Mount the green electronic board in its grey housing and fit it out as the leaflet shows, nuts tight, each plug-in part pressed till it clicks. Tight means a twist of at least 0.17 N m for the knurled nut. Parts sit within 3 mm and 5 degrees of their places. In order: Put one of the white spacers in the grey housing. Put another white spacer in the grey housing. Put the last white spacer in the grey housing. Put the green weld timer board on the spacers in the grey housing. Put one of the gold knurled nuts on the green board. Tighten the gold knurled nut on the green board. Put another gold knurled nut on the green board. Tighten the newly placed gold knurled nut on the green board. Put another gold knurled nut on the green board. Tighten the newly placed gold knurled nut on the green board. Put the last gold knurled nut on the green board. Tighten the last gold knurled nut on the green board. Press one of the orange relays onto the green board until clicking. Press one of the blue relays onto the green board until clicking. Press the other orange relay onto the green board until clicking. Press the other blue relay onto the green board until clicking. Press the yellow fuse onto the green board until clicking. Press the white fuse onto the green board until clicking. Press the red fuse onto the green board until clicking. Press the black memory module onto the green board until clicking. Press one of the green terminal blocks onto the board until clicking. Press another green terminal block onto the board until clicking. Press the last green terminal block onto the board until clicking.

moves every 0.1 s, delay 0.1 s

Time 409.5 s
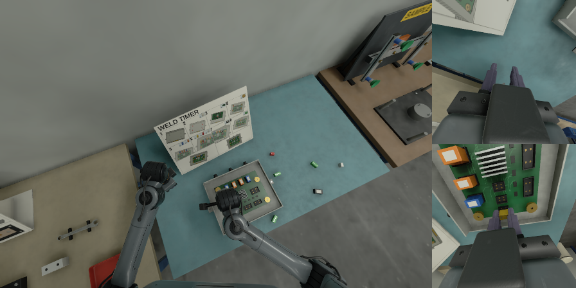C568 R510704261500600500539500408019e576650205 L450697283500600500565500424032e432649194

hold
R500501500
R500503500500501500500
R500505500
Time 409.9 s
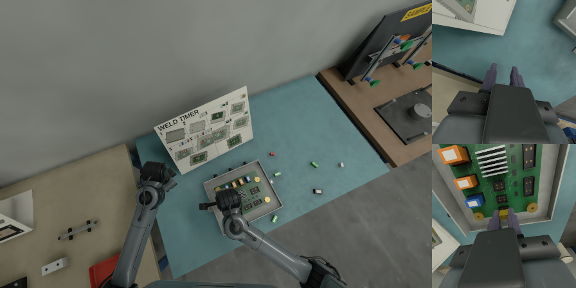C568 R510704261500600500539500408019e576650204 L450697283500600500565500424032e432649194

R500507500
R500508500
R500509500
R500510500
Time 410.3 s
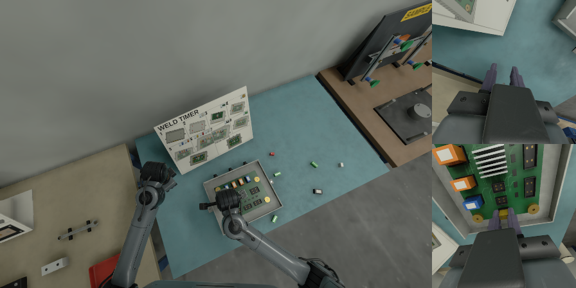C568 R510707261500600500538500408019e574650203 L450697283500600500565500424032e432649194

hold
hold
R500503500
R500500500
hold
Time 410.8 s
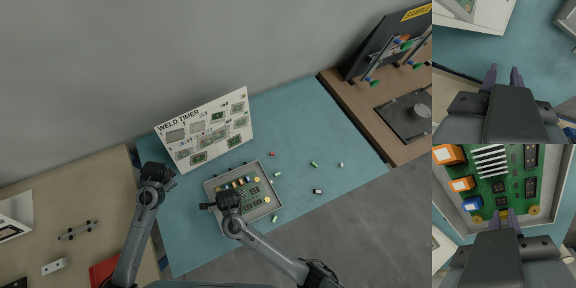C568 R510707261500600500538500408019e574650203 L450697283500600500565500424032e432649194

hold
R500500500500500500514
R500500500500500500509
hold
hold
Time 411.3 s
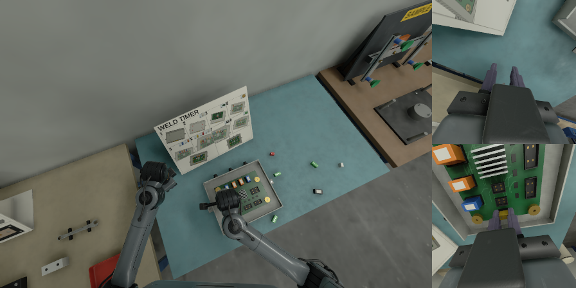C568 R510707261500600500538500408021e574650203 L450697283500600500565500424032e432649194

hold
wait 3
R506491502500497500500
R513484505500493500512
R524485508500488500500
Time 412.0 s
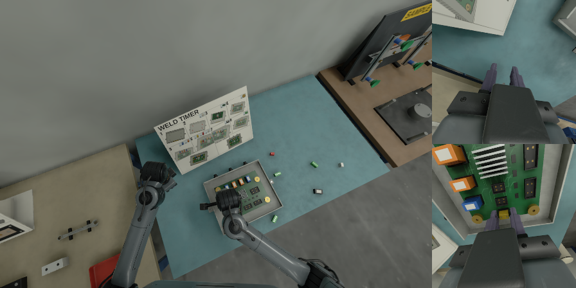C568 R511706261500600500540500408028e575650203 L450697283500600500565500424032e432649194

R532489510500484500500
R535494510500482499500
R535496511500481499500
R535498511500481500500
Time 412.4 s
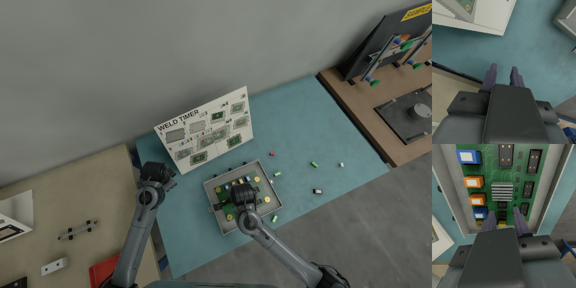C568 R524701265500600500560500420040e580648199 L450697283500600500565500424032e432649194

R535500511500482500500
R535500511500482500500
R536500512500482500500
R536500511500482499500
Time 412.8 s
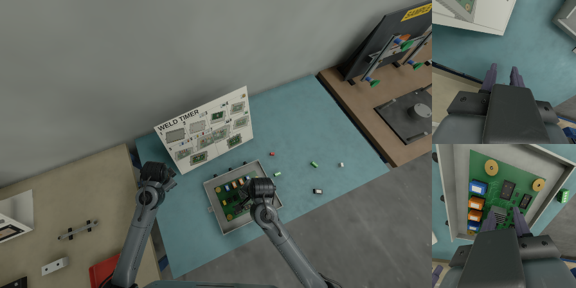C568 R540700270499600500580500440040e577648190 L450697283500600500565500424032e432649194

R535500510500481499500
R535500511500481500500
R535500511500482500500
R535500511501482499500
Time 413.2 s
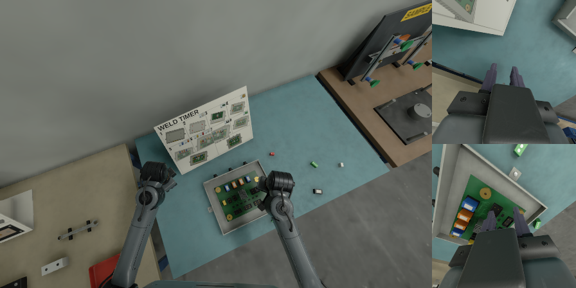C568 R556700275499600500594500465040e570648187 L450697283500600500565500424032e432649194

R536500511501482499500
R536500511500482500500
R535500511500481500500
R535500511500481499500
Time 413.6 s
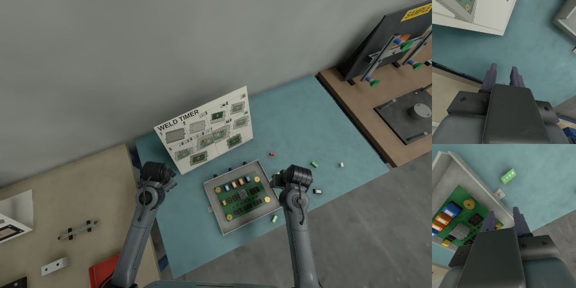C568 R572700280499600500600501492040e564649191 L450697283500600500565500424032e432649194

R536500511500482499500
R536500511500482499500
R535500511500482500500
R535500511500482500500
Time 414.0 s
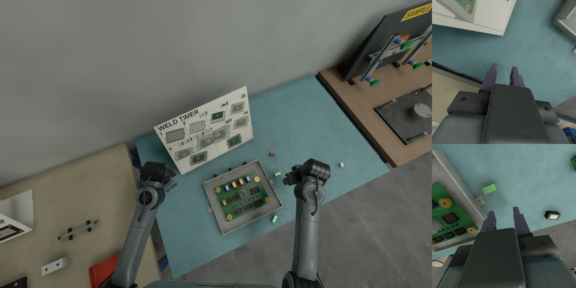C568 R586700284500600500598500517040e561651199 L450697283500600500565500424032e432649194

R535499512501482499500
R536499511501482499500
R536500511500481500500
R536500511500481500500
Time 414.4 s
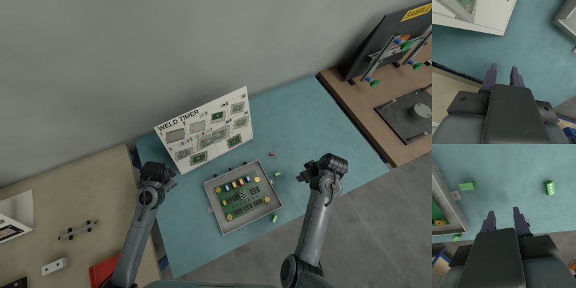C568 R603700290500600500588500547040e562651209 L450697283500600500565500424032e432649194

R536500511500482499500
R535500510500482499500
R535499511500482500500
R536499512500482500500
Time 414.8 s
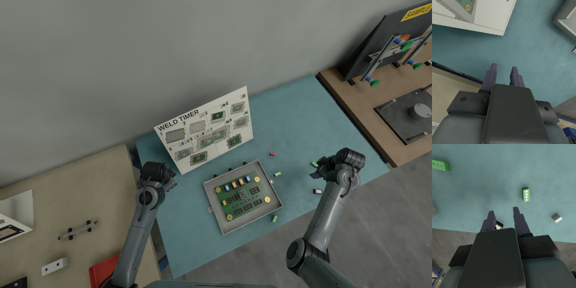C568 R619700294500600500571500571040e569650219 L450697283500600500565500424032e432649194

R536499511500482499500
R536500510501482499500
R535501511501482500500
R535501511500482500500
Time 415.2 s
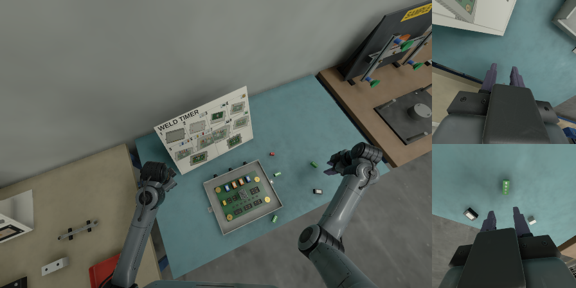C568 R635700299500600500548500588040e579646229 L450697283500600500565500424032e432649194

R536502511500482500500
R536506511500482500500
R533509511500483499500
R524512508501487499500
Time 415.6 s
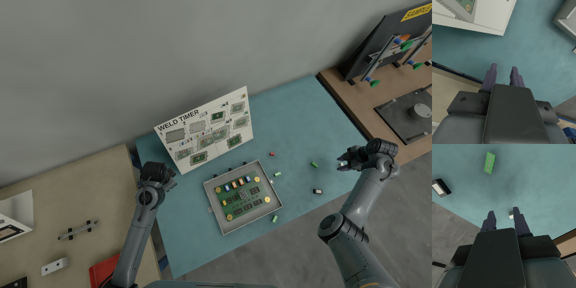C568 R651702304499600499522501598040e593638237 L450697283500600500565500424032e432649194

R515514504501492500500
R506510501
hold
hold
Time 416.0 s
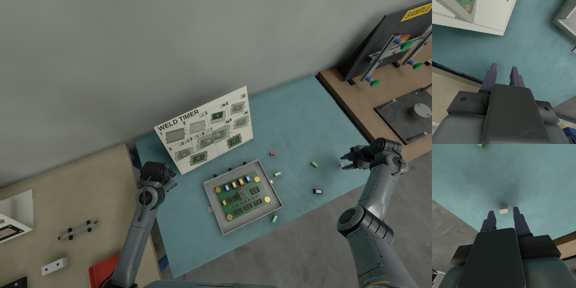C568 R658707306499600500508500600040e602632241 L450697283500600500565500424032e432649194

R500507500500499500500
R500513500500499500487
R500514500
R500513500
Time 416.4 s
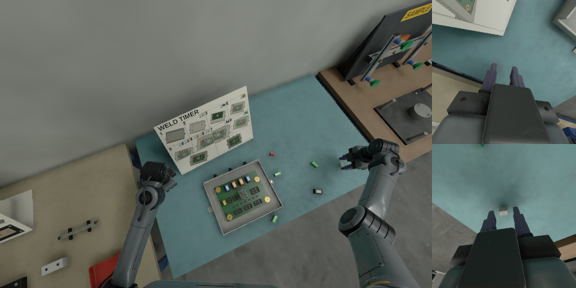C568 R659709306500600500507500600040e603631241 L450697283500600500565500424032e432649194

R500507500
hold
R500500500500499500500
R500501499500499500482
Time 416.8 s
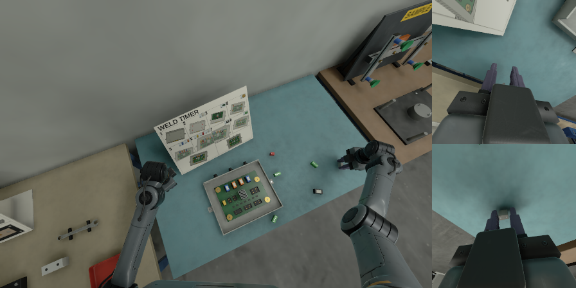C568 R658713306500600500508500600027e604630241 L450697283500600500565500424032e432649194

R500500500
hold
hold
hold
hold
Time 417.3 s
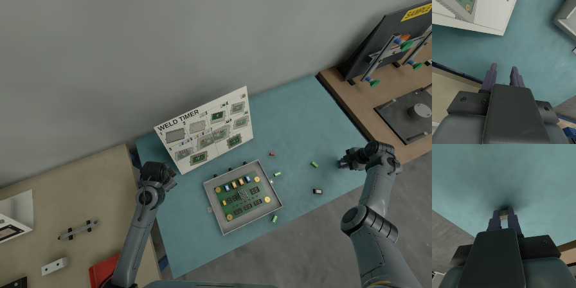C568 R658713306500600500507500600019e604631241 L450697283500600500565500424032e432649194

R499490500
R495479500
R482472499500499500500
R468470498499497500500
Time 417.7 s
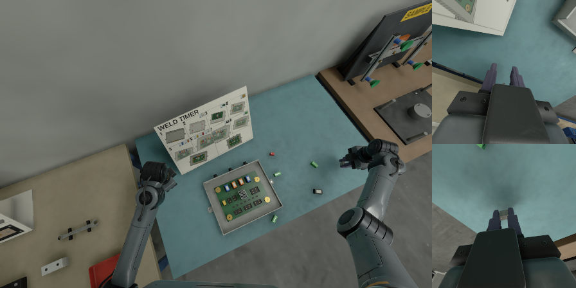C568 R657707306500600501506499600019e602632240 L450697283500600500565500424032e432649194

R456477497499496500500
R449486497499495501500
R446494496499495501500
R446498495500495500500
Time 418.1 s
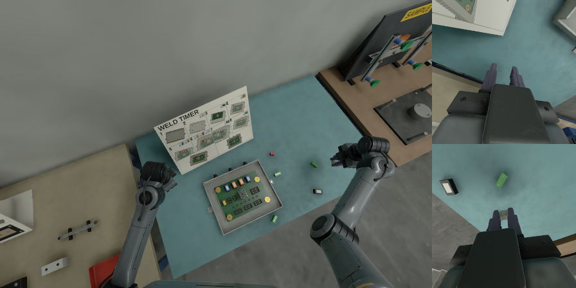C568 R637698305500600500500500600019e586642236 L450697283500600500565500424032e432649194

R446500494500495500500
R446501493500495501500e466511481
R447501493499494501500e468509479
R447500492499495501500
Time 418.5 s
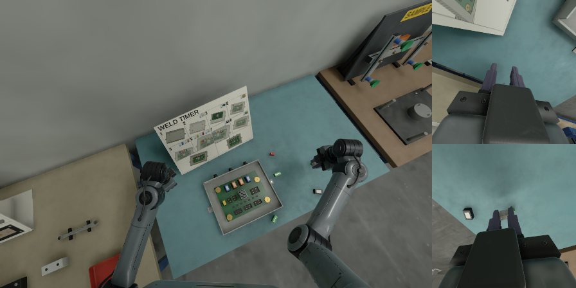C568 R613697303500600500492500600019e570648228 L450697283500600500565500424032e432649194

R448500490500495500500
R449501488500495500500
R450501486500495501500
R450500485500495501500
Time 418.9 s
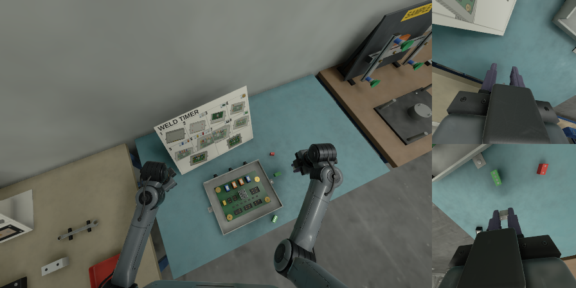C568 R593697299501600500485500599019e559650218 L450697283500600500565500424032e432649194

R450500483500495500500
R451501482500495500500
R452501480500495501500
R452500479499495501500
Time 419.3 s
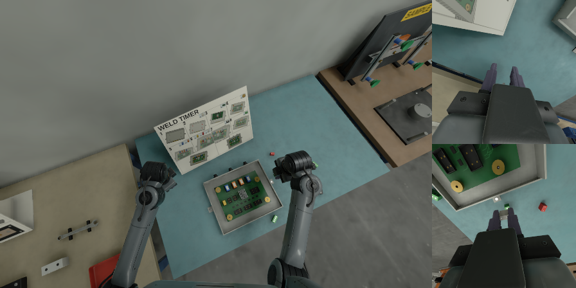C568 R568697290501600500477500597019e552650206 L450697283500600500565500424032e432649194

R452500478499495501500
R453500477500495500500
R453500475500495500500
R453501474500494501500
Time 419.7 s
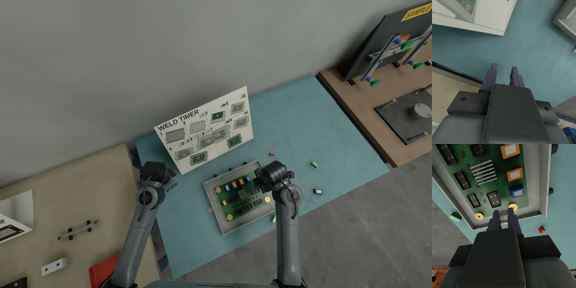C568 R547697280501600500469500595019e551649194 L450697283500600500565500424032e432649194

R453501474500495501500
R456502475499495500500
R466506481499496500500
R478512488500498501500
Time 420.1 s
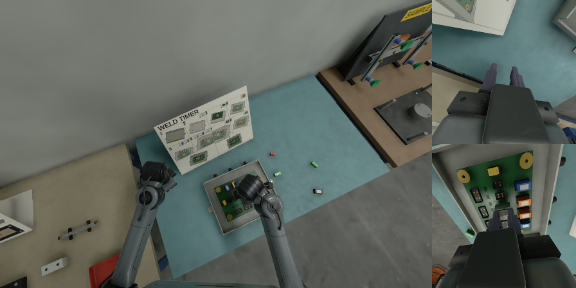C568 R527698269501600500462500592019e557649187 L450697283500600500565500424032e432649194

R490515494500499501500
R498515498
R500509500
hold
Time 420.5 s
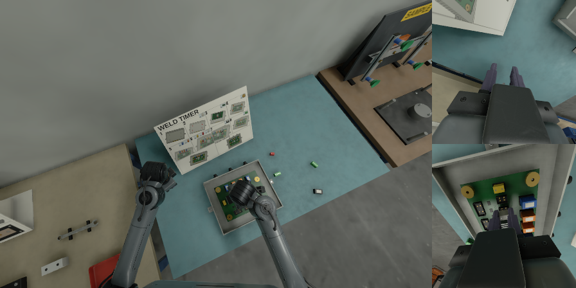C568 R523704266500600500460500592019e562649188 L450697283500600500565500424032e432649194

hold
R501503500
R501506501500501500500
R500507501
R500507500
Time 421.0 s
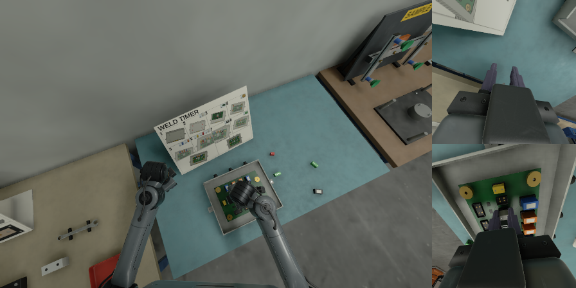C568 R523705266500600500461500592019e563649189 L450697283500600500565500424032e432649194

R500509500
R500510500
R501508500
hold
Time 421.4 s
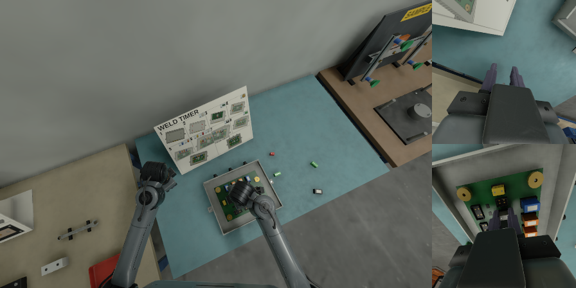C568 R523707266500600500461500592019e564649189 L450697283500600500565500424032e432649194

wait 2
R500503500
R500500500
R501499500
hold
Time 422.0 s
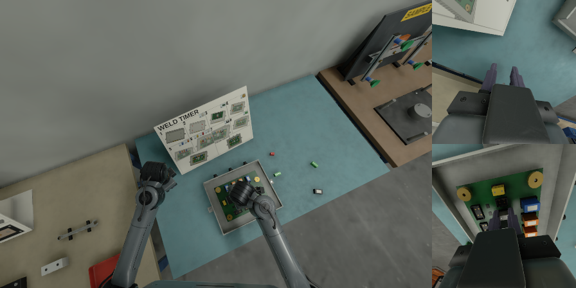C568 R523707266500600500461500592019e564649189 L450697283500600500565500424032e432649194

hold
hold
R500499500500500499514
R500499500500500499509
R501499500500500500500
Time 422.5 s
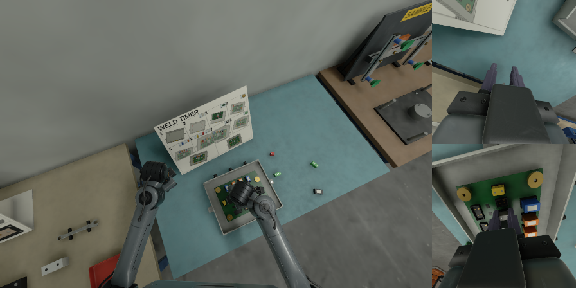C568 R523707266500600500461500592019e564649189 L450697283500600500565500424032e432649194

hold
hold
R500500500
hold
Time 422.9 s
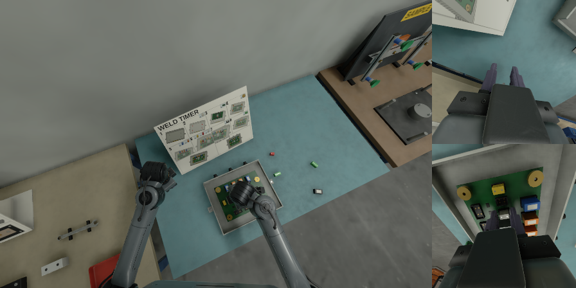C568 R523707266500600500461500592028e564649189 L450697283500600500565500424032e432649194

hold
hold
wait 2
R500489501500500500512
R501480502
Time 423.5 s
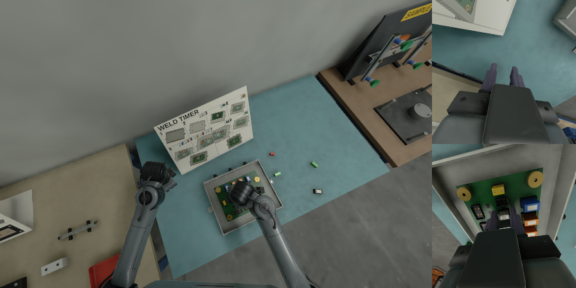C568 R523707266500600500461500592028e564649189 L450697283500600500565500424032e432649194

R505483506500496500500
R512490512500493500500
R517496518500490500500
R521499523500487500500
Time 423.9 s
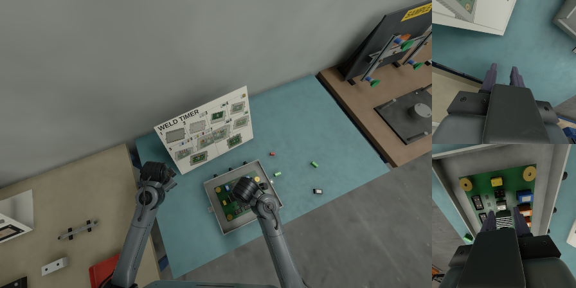C568 R526700269500600500456500590040e558649188 L450697283500600500565500424032e432649194

R526500529500484500500
R529500532500482499500
R531499534500482499500
R531499534500481500500
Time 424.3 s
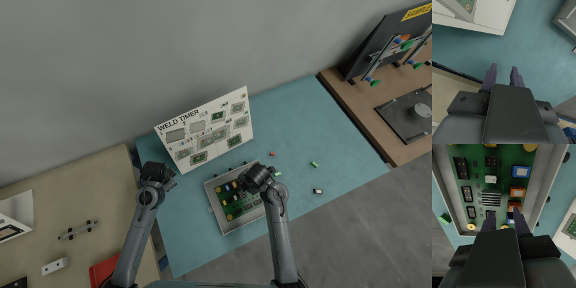C568 R535700280500600500439500579040e551650197 L450697283500600500565500424032e432649194

R531500533500481500500
R531500533501481500500
R531500534501481500500
R531500534500481499500
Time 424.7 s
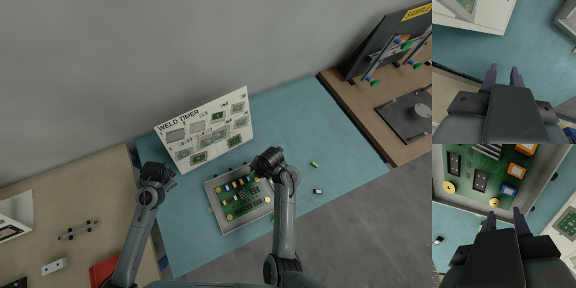C568 R550700296499600500417500556040e549650211 L450697283500600500565500424032e432649194

R531500534500482499500
R531502533501482500500
R530506532501482500500
R528509529500484500500
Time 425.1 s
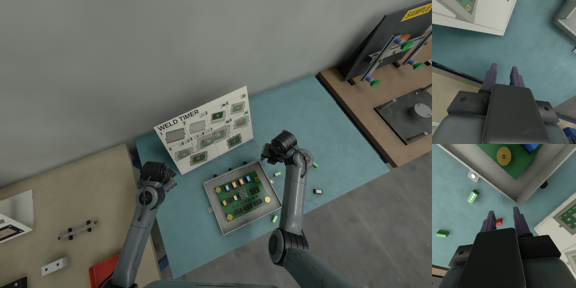C568 R564701311500600500404500530040e556648228 L450697283500600500565500424032e432649194

R520512521500488500500
R511514512501493500500
R505510504501497500500
hold
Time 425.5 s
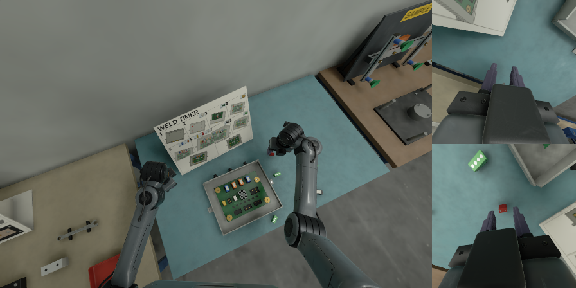C568 R573706321500600500401500511040e568644238 L450697283500600500565500424032e432649194

hold
R499500501500500500500
hold
hold
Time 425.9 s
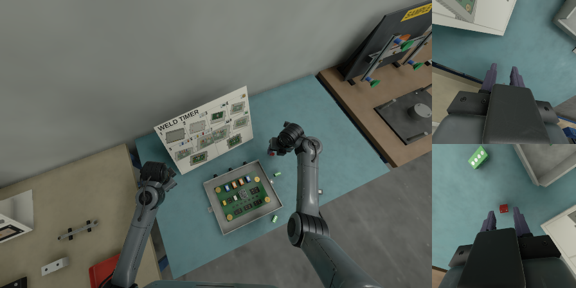C568 R574707321500600500401500510040e569644238 L450697283500600500565500424032e432649194

R500506499
R500513499500501500487
R501515499
R501512500
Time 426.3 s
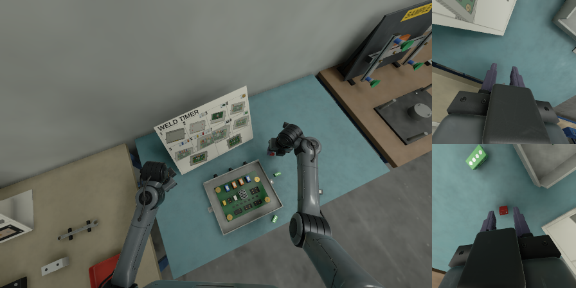C568 R574710321500600500401500511040e571644238 L450697283500600500565500424032e432649194

R500507500
hold
hold
R500500500500500500482
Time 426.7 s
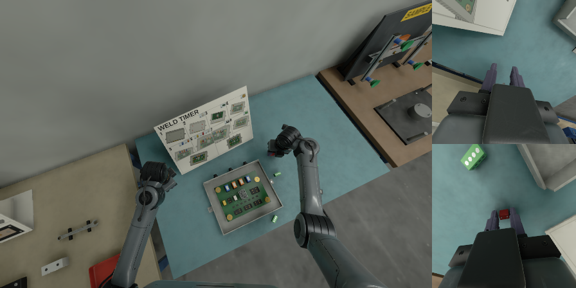C568 R574713321500600500401500511027e574644238 L450697283500600500565500424032e432649194

hold
hold
hold
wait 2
R498490499
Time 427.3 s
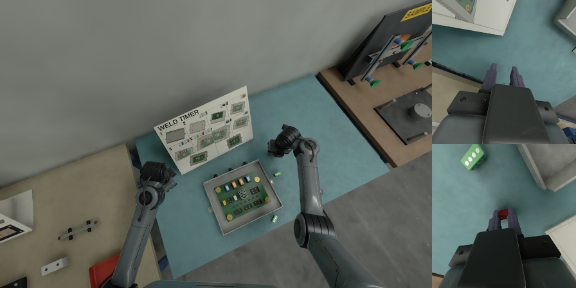C568 R574713321500600500401500511019e574644238 L450697283500600500565500424032e432649194

R494479498500502500500
R482472494500506500500
R470470488500511500500
R461477482499515500500
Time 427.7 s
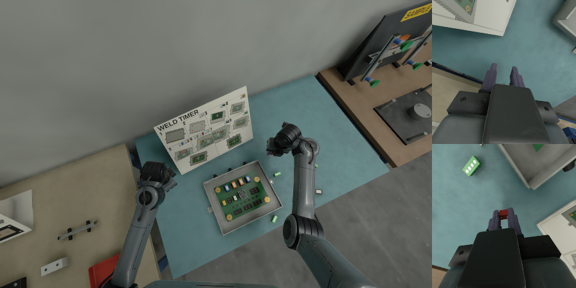C568 R568703319500600501402499517019e566645236 L450697283500600500565500424032e432649194

R456486479499517500500
R456493477499518499500
R458497475499518500500
R460499472500518500500
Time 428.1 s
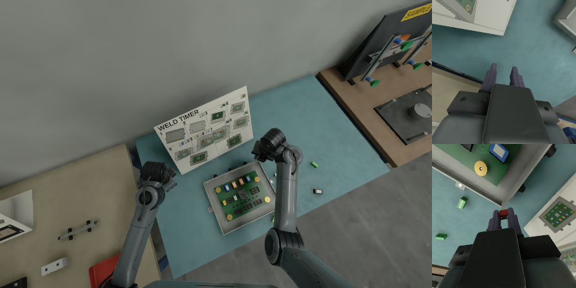C568 R550697310500600500409500542019e551648227 L450697283500600500565500424032e432649194

R462500470500518500500
R466501467500518501500
R469501465500518501500
R472501462500517500500
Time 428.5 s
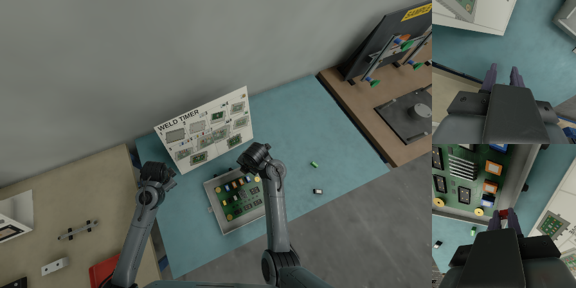C568 R534697296500600500425500566019e548650213 L450697283500600500565500424032e432649194

R475500459499517500500
R478501457499518500500
R479503457500518500500
R482507459500516501500
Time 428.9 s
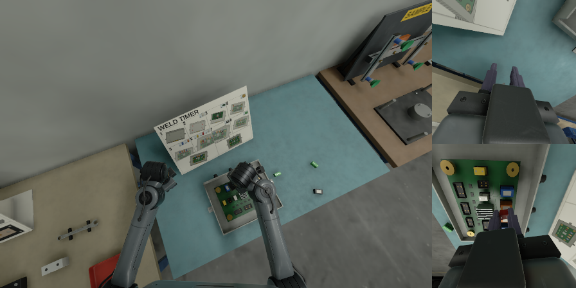C568 R522698278501600500445500584019e551650198 L450697283500600500565500424032e432649194

R486510465500513501500
R491514477499508500500
R496515489499504500500
R498509496
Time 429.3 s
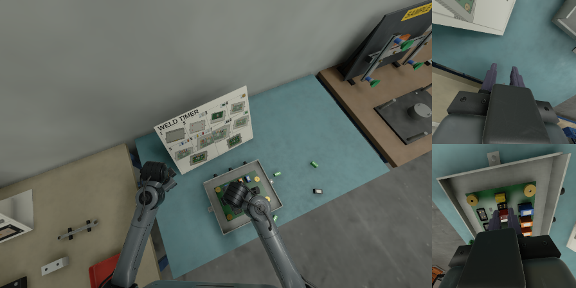C568 R517703265501600500460500592019e561649190 L450697283500600500565500424032e432649194

hold
hold
hold
R500503501500502500500
R500506501500503500500
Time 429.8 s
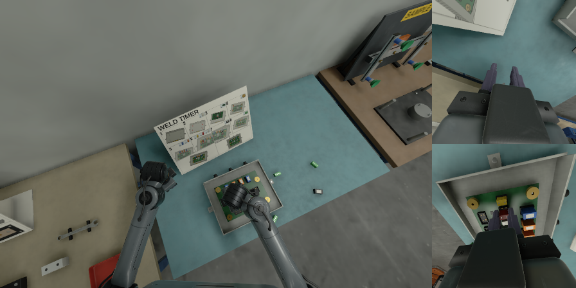C568 R517704264500600500461500592019e563649190 L450697283500600500565500424032e432649194

R501507500500502500500
R501507500
R501509500
R501510500
